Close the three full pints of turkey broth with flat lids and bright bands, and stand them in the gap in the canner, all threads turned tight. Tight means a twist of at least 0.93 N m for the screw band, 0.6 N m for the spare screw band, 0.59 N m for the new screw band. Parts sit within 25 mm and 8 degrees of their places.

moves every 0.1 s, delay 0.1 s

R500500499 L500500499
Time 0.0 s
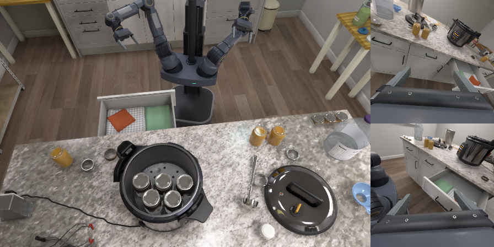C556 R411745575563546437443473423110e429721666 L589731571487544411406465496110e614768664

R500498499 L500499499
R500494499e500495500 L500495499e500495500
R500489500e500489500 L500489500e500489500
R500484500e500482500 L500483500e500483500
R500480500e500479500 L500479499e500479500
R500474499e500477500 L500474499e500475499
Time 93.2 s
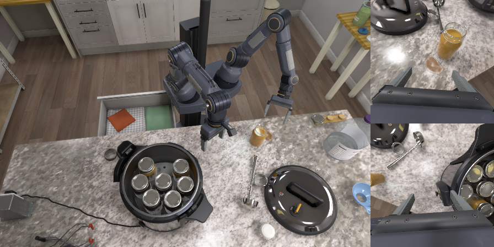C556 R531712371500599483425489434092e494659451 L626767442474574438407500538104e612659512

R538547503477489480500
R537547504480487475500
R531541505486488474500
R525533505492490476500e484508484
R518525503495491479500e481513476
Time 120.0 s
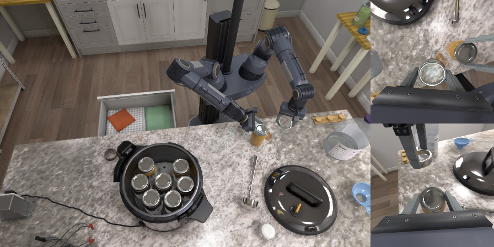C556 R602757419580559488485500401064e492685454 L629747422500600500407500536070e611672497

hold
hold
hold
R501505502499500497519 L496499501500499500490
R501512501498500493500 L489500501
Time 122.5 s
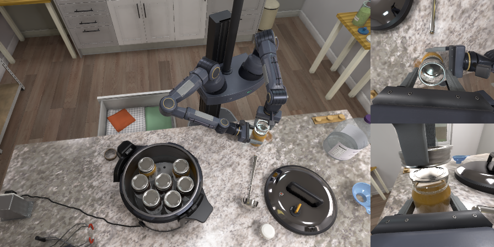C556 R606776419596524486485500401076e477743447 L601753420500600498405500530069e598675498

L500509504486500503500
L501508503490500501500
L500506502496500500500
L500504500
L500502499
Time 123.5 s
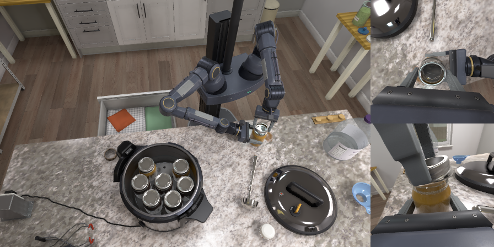C556 R606776419596524486485500401076e477743447 L601757420496598479405502530069e597670504

L501507501507499497500
L501508501509499497500
L501509502510500497500
L501509502510500497500
L501510503509500497500
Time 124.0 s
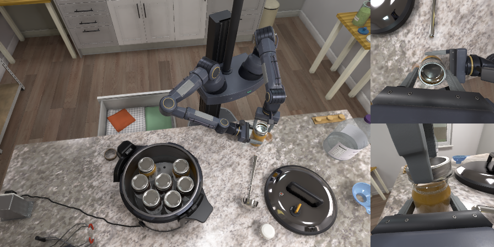C556 R606776419596524485485500401076e477743447 L601757419497600491405500530069e597674499

L502511504
L502513505503500498500
L502514505
L502516505
hold
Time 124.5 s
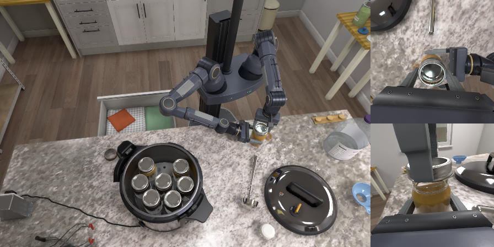C556 R606776419596524486485500401076e477743447 L600757419498600497405499530069e598677496

hold
L502511505
L502506505
L502499504
L502492504
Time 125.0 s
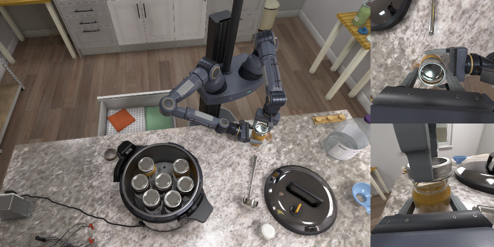C556 R606776419596524486485499401076e476744448 L600757419498600498405499530069e598677496

L501486503
L500485502
L501491502
hold
hold
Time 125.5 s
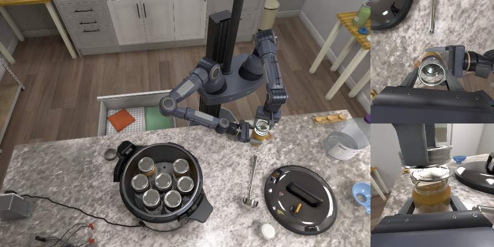C556 R606776419596524485485500401076e476743447 L601752420500600500405500530069e598676497

hold
L500501499506500499500
L499503496511500499500
L500506493515500499500
L500506493514500499500
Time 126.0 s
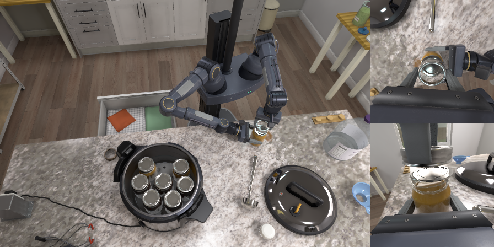C556 R606776419596524485485500401076e476743447 L601752419501600507405499530069e599680492

L501507497509500499500
L500506501504500500500
L500504504
L501502505
L501500505
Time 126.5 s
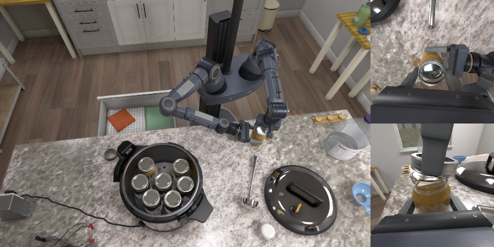C556 R606776419596524485485499401076e476743447 L601756417502598522405495529069e602692483

L501500506
L501500506
L501500506
L501500505498500500500
L501502505496500500500
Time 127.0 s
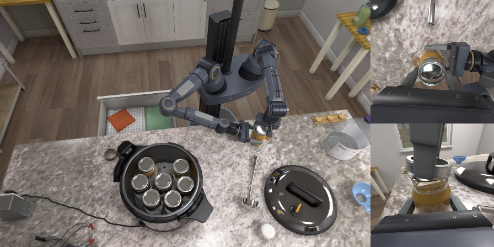C556 R606776419596524485485499401076e476743447 L601756419502598521405495530069e601689485

L501502504495500500500
L501501503494500501500
L501501503492500501500e492487513
L501501503491500501500
L500501503491500500500
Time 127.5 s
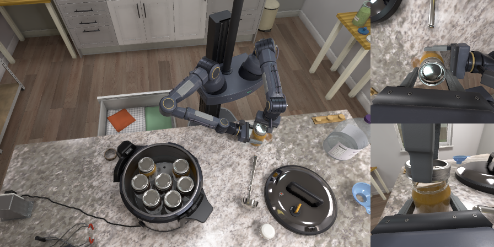C556 R606776419596524486485500401076e476743447 L601757420500599511405497530069e598682491

L501501503493500500500
L501501501496500500500
L501502499
L500503499
L500504500
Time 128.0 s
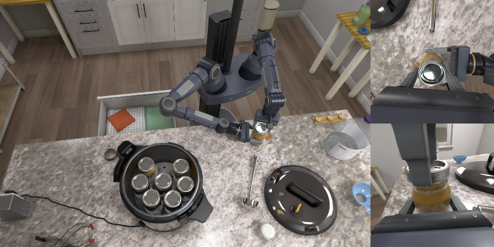C556 R606776419596524486485500401076e476744448 L601758420500600500405500530069e596678495

hold
L502501502500500500500
hold
hold
L501501501500506499500
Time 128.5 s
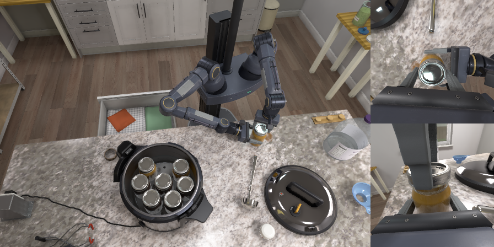C556 R606776419596525486485500401076e477742447 L601759420499600501405499530069e596679495

L501501501500513499500
L501501502499526499500
L501502502499538500500
L501502502499547500500
L501502501500551500500
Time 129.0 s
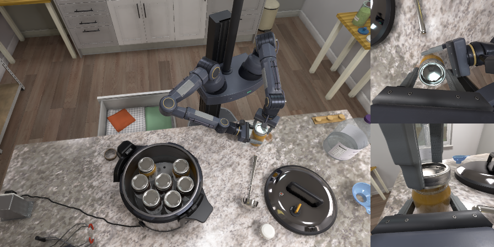C556 R606776419596525485485499401076e477742447 L601759420499600501420499560069e599678495

L501502501499554500500
L501502501499555500500
L501502501499555500500
L501502501499555501500
L501502501499554501500
